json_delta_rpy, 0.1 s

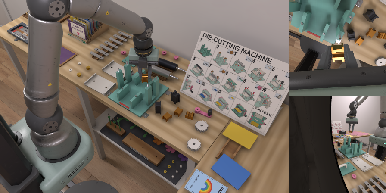R 449 -88 200, 0 0 -100, 53 -85 0, 25. Camera -168 -634 981, 50 45 -74, 63 -78 -5

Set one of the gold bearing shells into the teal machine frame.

{"arm": {"position": {"x": 8.1, "y": 29.0, "z": 5.5}, "rotation": {"roll": -0.4, "pitch": 0.0, "yaw": -6.3}, "grip": 0.15}}
